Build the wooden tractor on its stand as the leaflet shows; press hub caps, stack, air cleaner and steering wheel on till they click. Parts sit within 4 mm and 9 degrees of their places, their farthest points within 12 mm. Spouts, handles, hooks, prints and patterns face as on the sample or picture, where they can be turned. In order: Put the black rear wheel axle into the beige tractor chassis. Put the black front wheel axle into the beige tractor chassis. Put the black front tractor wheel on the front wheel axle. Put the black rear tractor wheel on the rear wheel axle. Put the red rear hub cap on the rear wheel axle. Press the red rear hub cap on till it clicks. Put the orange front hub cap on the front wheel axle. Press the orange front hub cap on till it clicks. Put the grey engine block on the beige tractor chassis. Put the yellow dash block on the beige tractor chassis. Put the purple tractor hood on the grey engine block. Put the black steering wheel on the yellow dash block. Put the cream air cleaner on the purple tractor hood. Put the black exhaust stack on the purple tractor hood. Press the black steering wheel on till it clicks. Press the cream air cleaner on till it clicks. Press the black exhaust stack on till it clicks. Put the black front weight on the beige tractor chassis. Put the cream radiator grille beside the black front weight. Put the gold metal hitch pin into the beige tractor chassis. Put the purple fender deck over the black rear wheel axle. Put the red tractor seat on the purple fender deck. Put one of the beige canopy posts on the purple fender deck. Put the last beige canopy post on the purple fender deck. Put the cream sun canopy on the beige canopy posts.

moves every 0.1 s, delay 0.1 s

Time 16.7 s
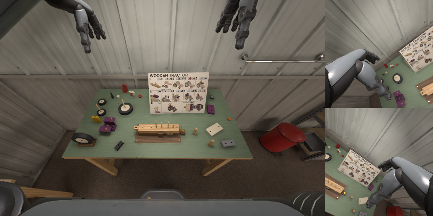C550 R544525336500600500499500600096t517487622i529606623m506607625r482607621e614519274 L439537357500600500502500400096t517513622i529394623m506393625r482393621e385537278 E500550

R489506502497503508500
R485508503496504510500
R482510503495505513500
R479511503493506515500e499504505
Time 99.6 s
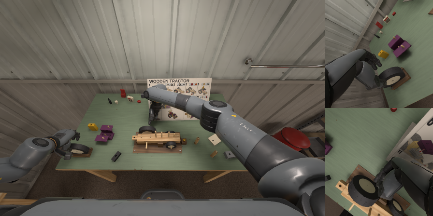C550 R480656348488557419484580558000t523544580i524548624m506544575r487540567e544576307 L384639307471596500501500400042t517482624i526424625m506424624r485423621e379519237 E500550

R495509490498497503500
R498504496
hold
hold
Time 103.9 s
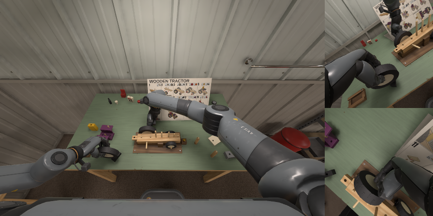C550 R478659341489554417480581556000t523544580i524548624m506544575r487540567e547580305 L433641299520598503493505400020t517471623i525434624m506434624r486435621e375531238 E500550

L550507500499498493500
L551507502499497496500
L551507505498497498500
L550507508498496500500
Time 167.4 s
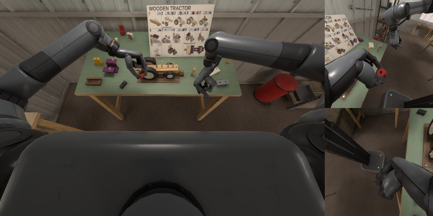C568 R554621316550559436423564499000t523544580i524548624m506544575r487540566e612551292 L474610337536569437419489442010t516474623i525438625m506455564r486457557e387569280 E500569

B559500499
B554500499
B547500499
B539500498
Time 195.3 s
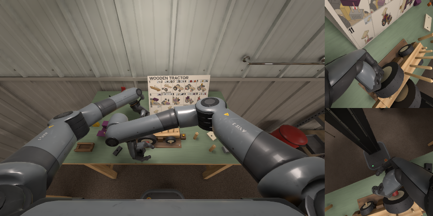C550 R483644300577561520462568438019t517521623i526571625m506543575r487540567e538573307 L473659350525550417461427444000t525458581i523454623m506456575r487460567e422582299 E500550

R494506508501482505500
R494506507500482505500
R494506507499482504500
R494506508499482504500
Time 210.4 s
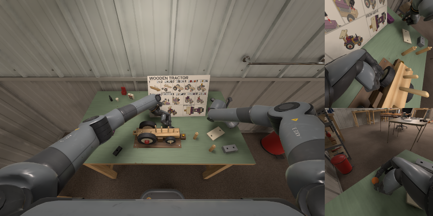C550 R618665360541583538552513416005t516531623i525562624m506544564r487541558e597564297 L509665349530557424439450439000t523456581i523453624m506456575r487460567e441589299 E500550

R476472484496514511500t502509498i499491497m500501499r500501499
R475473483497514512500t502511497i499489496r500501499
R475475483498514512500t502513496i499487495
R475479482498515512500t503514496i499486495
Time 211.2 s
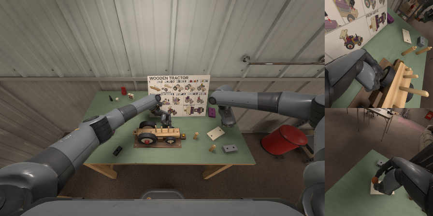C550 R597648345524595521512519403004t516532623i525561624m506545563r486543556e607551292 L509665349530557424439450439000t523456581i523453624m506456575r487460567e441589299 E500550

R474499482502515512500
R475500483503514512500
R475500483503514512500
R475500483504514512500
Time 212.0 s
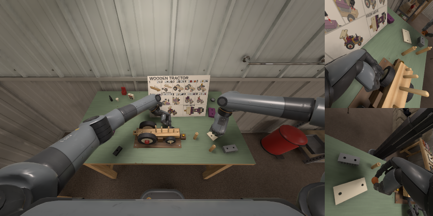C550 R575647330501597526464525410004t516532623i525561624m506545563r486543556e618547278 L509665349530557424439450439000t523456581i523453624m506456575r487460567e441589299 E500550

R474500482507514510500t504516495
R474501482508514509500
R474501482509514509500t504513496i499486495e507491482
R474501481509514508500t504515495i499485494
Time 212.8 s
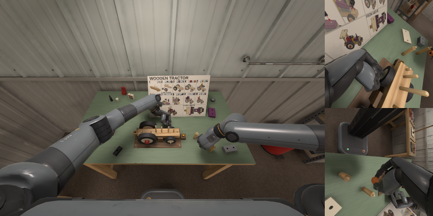C550 R553648316494586551425529441004t517532623i525561624m506545563r486543556e625543263 L509665349530557424439450439000t523456581i523453624m506456575r487460567e441589299 E500550

R475504489509511505500e505531481 Le499501500
R474507490510512504500
R470510493511513504500
R467513497512513504500 L500500500
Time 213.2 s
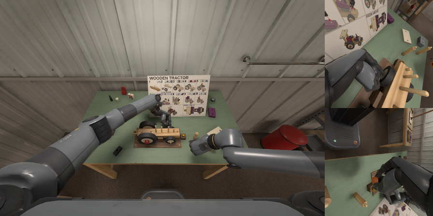C550 R542649311498579562414530458004t517532623i525561624m506545563r486543556e627555256 L509665349530557424439450439000t523456581i523453624m506456575r487460567e441589299 E500550

R465516502513514503500
R464518505513515501500e471580470
R464520506513516500500e459577468
R464520506512515500500e453567470
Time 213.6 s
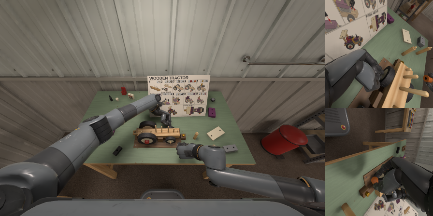C550 R527654311507567574407531481004t517532623i525561624m506545563r486543556e620584246 L509665349530557424439450439000t523456581i523453624m506456575r487460567e441589299 E500550

R467518506511513500500
R473515505509511499500
R482511503506507499500
R490507502504504499500t504513496i499487495
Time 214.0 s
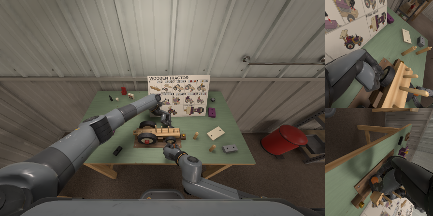C550 R513661314523554581405531506004t517532623i525561624m506545563r486543556e599609234 L509665349530557424439450439000t523456581i523453624m506456575r487460567e441589299 E500550

R496503501t503507498i499493497
Rt503506499i499493498
Ri499493498
Rt502507498
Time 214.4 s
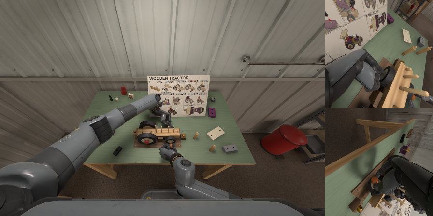C550 R511662314525552581406532509006t518531623i525562624m506545563r486543556e596611234 L509665349530557424439450439000t523456581i523453624m506456575r487460567e441589299 E500550

hold
hold
R500500501500501500500
R499500501
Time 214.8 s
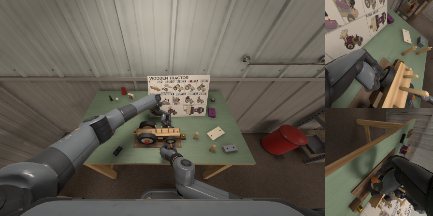C550 R511662314525552581406532509006t518531623i525562625m506545563r486543556e597611234 L509665349530557424439450439000t523456581i523453624m506456575r487460567e441589299 E500550

R498499502501502500500
R498499502502504500500
R498498503503504500500
R498498504502503500500
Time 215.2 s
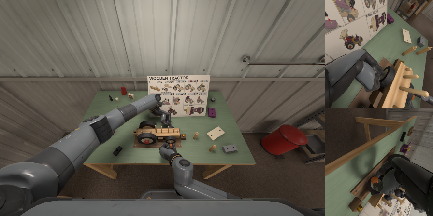C550 R510662315529551581406531514006t518531623i525562625m506545563r486543556e594612233 L509665349530557424439450439000t523456581i523453624m506456575r487460567e441589299 E500550

R499499505501502500500
R500500506
R500500506
R500500505
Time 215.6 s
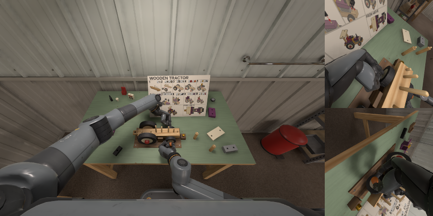C550 R510662318531549581406531516005t518531623i525562625m506545563r486543556e592613234 L509665349530557424439450439000t523456581i523453624m506456575r487460567e441589299 E500550

R500500503
hold
R500500501
Rt500507498
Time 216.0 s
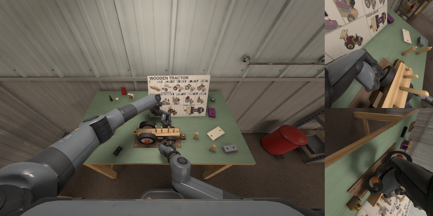C550 R510662319531549581406531516005t518531623i525562625m506545563r486543556e592613234 L509665349530557424439450439000t523456581i523453624m506456575r487460567e441589299 E500550

hold
hold
hold
R500500499t501503499i500497499
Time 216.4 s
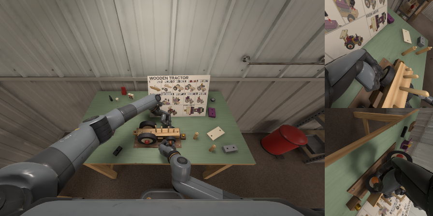C550 R510662319531549581406531516005t516531623i525562625m506545563r486543556e592613234 L509665349530557424439450439000t523456581i523453624m506456575r487460567e441589299 E500550

Rt501500500i500499500
R500500499t500499500i500501500
Rt500499500i500502500
Rt500498500i500502500
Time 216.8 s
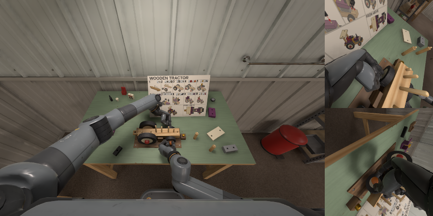C550 R510662319531549581406531516007t516530623i525563625m506545563r486543556e592613234 L509665349530557424439450439000t523456581i523453624m506456575r487460567e441589299 E500550

Rt500497500i500503500
Rt500497500i500503500
R500499499t500497500i500503500m500499505r500499504
R500499497m500500506r500498506
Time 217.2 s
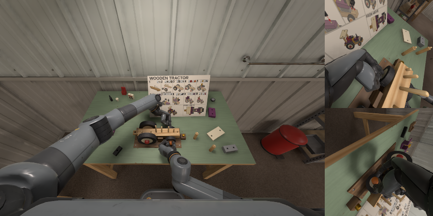C550 R510662318531549581406531516012t516527623i525566625m506545563r486543556e592613234 L509665349530557424439450439000t523456581i523453624m506456575r487460567e441589299 E500550

R500500495m500500506r500498507
R500500493499498499500t500499500i500501500m500500506r500499506
R500498492498495498500m500500505
R501497494497490496500m500500504r500500502
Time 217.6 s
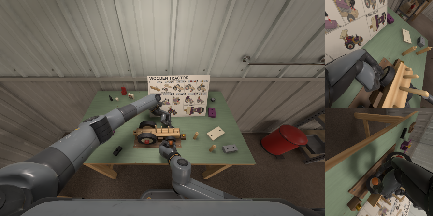C550 R510662317530550581406532515014t516525623i525568625m506544571r487540564e593613233 L509665349530557424439450439000t523456581i523453624m506456575r487460567e441589299 E500550

R502496497497486495500r500500501
R502495499496483494500r500500501
R502494499496483494500
R501495499497483493500
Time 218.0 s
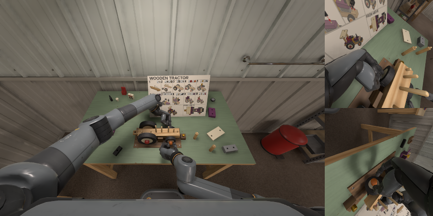C550 R510660315516552584409540492015t516525623i525568625m506544575r487540566e603606243 L509665349530557424439450439000t523456581i523453624m506456575r487460567e441589299 E500550

R501495499497483493500
R501495499498483493500
R502495498499484492500
R502495498499484492500
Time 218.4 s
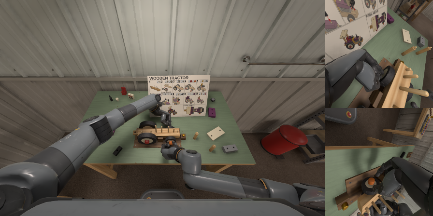C550 R510658314502554584417548472015t516525623i525568625m506544575r487540567e608599251 L509665349530557424439450439000t523456581i523453624m506456575r487460567e441589299 E500550

R502495499499484493500
R501496499500485494500
R501497499501487494500
R501498499501491496500
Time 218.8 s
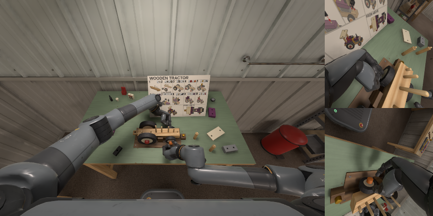C550 R511656313488554583431556454015t516525623i525568625m506544575r487540567e612591261 L509665349530557424439450439000t523456581i523453624m506456575r487460567e441589299 E500550

R500498500500495498500
R500499500500497499500
hold
hold
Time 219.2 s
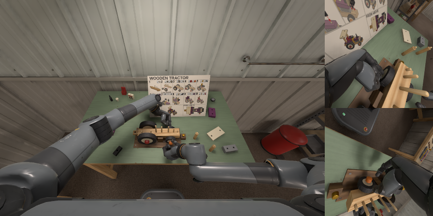C550 R511655313482554582438559448015t516525623i525568625m506544575r487540567e613587265 L509665349530557424439450439000t523456581i523453624m506456575r487460567e441589299 E500550

hold
Rt505501501i500504501m500499501
Rt529514498i502522500m500499515r500499507
Rt548534486i505549491m500529545r500509533
Rt545551469i506558479m500582542r497550551
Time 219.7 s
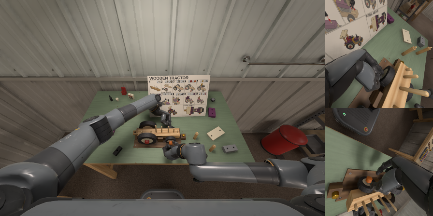C550 R511655313482554582439559448015t547538621i528594625m506546597r487539580e613587265 L509665349530557424439450439000t523456581i523453624m506456575r487460567e441589299 E500550

Rt518558458i505547473m500600510r492593528
Rt492547465i503525481m500572484r492591494
Ri501511490r495554477
Rt493508494i500500501m500506495
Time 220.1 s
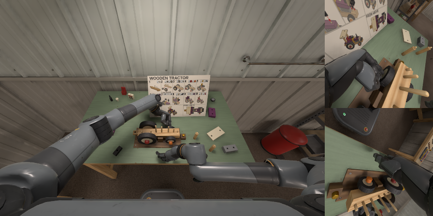C550 R511655313482554582439559448029t566597578i533640599m506644610r479635606e613587265 L509665349530557424439450439000t523456581i523453624m506456575r487460567e441589299 E500550

Rt497494505i497477519m500480512r500497502
Rt495480511i494445530m500434515r505451522
Rt484467511i492425522m500406483r508410502
Rt472458503i493431505m500426457r507413463
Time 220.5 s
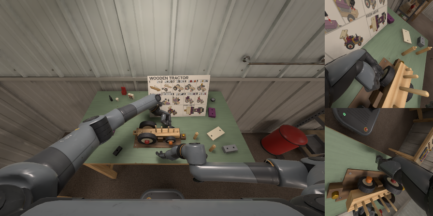C550 R511655313482554582439559448000t557589584i529603624m506598625r482610618e613587265 L509665349530557424439450439000t523456581i523453624m506456575r487460567e441589299 E500550

Rt472464496i496459496m500467459r503451452
Rt481476496
Rt490490495i500498499m500498493
Rt490496494i500505502m500500495r500500494
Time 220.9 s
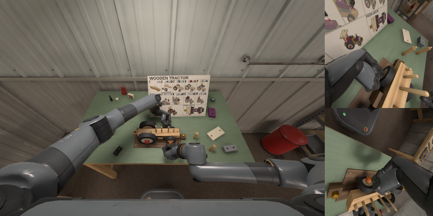C550 R511655313482554582439559448000t535549587i523539620m506544579r487540572e613587265 L509665349530557424439450439000t523456581i523453624m506456575r487460567e441589299 E500550

Rt490495495
R500502500t491495495i501508504
R500505500t491495495i501509504
R499508500t491496496
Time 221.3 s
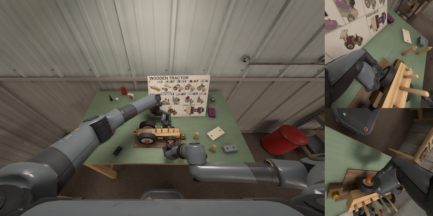C550 R511656313482554582439559448000t535547586i522534618m506544575r487540567e612587265 L509665349530557424439450439000t523456581i523453624m506456575r487460567e441589299 E500550

R500510501t492496495 L500500498
R500511501t492495496i501513506 L500500495
R500510501t492495495i501512506 L500500493
R499509502t492494496i501514507 L500500491
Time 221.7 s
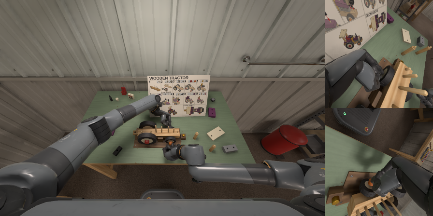C550 R511660314482554582439559448000t535546586i522532616m506544575r487540567e611589264 L509665348530557424439450439000t523456581i524453624m506456575r487460567e440589299 E500550

R500506504t492494495i501513507 L500500490
R500503506t493494495i501515507 L500501489e490500498
R500500507i501513506 L500501489i500503499
R500501510i501514507 L501502489
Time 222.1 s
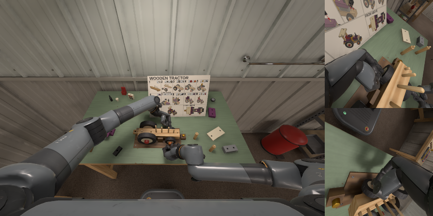C550 R510662315482554582438559448000t529541582i523535617m506544575r487540567e610590265 L508664347531558425440451437000t523456581i524447626m506456575r487460567e435589298 E500550

R500502513t498500498i501516508 Li499508497
R499502514t497500499i501518508 L503504491i499510497
R499503509i501517508 L503504494i499511496
R498503505i501518508 L502503498i499511496
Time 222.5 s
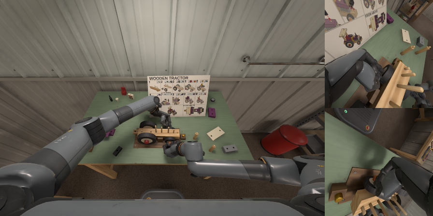C550 R511662318482554582439559448000t526541582i523536618m506544575r487540567e610589267 L508665347531558425440450437000t523456581i524448625m506456575r487460567e435589298 E500550

Ri502521508 L501503504
Rt500500498 L501503509i499508497
R497504500i502523508 L500502511i499507497
R496505493i502525508 L498500510i500503499
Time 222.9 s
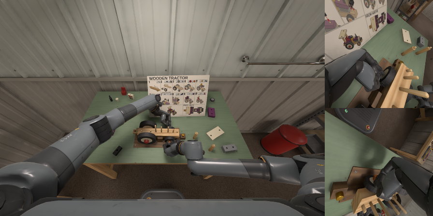C549 R511662320482553583439560448000t526541582i523539620m506544575r487540567e609589268 L509665350530557424439450439000t523456581i523455623m506456575r487460567e441589300 E500550

R496506486 L498500507i500498501
R496505480498500500500i502523508 Li500497501
R497504478i502524508 L500499499
R497504480i502526508
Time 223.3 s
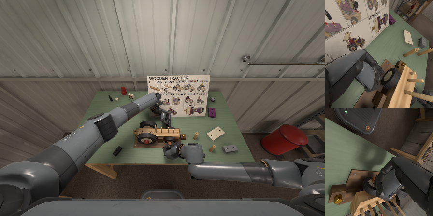C550 R511662314482554582439559448000t526541582i523540620m506544575r487540567e610590264 L509665351530557423439450439000t523456581i523453624m506456575r487460567e445587300 E500550

R499502492t499502498i502522506 Li500499500
R499501499i500502500
R501500500i499487497 L501501501
R501500500i499484496
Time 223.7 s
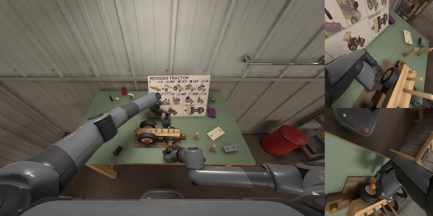C550 R511663311482554582439559448000t525543581i525560627m506544575r487540567e611591262 L509665351530557424439450439000t523456581i523453624m506456575r487460567e446587300 E500550

Ri499489497
Rt499501499i500496499
Ri500499500
hold
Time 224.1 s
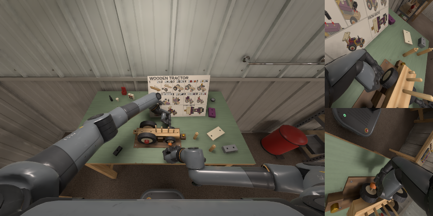C550 R511663311482554582439559448000t524543581i524548624m506544575r487540567e611591263 L509665351530557424439450439000t523456581i523453624m506456575r487460567e446587301 E500550

hold
R499501500t500501500
R498502500 L500500499
R497503502 L500500497
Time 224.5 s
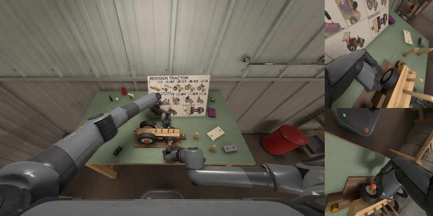C550 R510663311482554582439559448000t524544581i523547624m506544575r487540567e611591262 L509665351530557424439450439000t523456581i523453624m506456575r487460567e446587300 E500550

R496504503 L500500495
R495504503 L501500495
R496503503 L501500496
L501500496
